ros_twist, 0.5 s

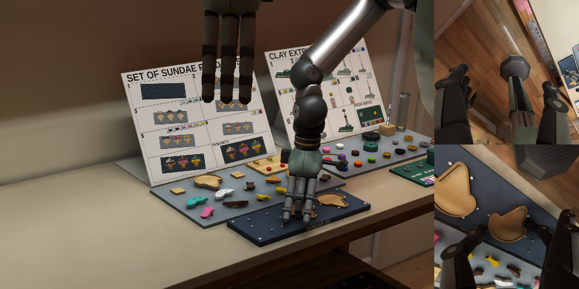R 273 -425 32, 0 1 -100, 21 98 1, 75, tips 0 -47 145, 23 94 137, 0 46 147, -23 88 140. L 449 185 507, 0 0 -100, 0 -100 0, 126, tips 0 76 145, 23 -74 147, 0 -74 147, -23 -74 147. Base. Camera 434 1120 765, 3 -93 -36, -100 -4 4

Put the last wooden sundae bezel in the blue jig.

right_twist: {linear: {x: 0.000, y: 0.000, z: 0.035}, angular: {x: 0.00, y: 0.00, z: 0.00}}
right_gripper: {position: 0.074}
right_thumb: {thumb_x: 0.000, thumb_y: 0.000, thumb_z: 0.000}
right_index: {index_x: 0.000, index_y: 0.011, index_z: -0.011}
right_middle: {middle_x: 0.000, middle_y: -0.003, middle_z: 0.000}
right_ring: {ring_x: 0.000, ring_y: 0.011, ring_z: -0.007}
left_twist: {linear: {x: 0.000, y: 0.000, z: 0.000}, angular: {x: 0.00, y: 0.00, z: 0.00}}
left_gripper: {position: 0.126}
left_thumb: {thumb_x: 0.000, thumb_y: 0.000, thumb_z: 0.000}
left_index: {index_x: 0.000, index_y: 0.000, index_z: 0.000}
left_middle: {middle_x: 0.000, middle_y: 0.000, middle_z: 0.000}
left_ring: {ring_x: 0.000, ring_y: 0.000, ring_z: 0.000}
cmd_vel: {linear: {x: 0.000, y: 0.000}, angular: {z: 0.000}}
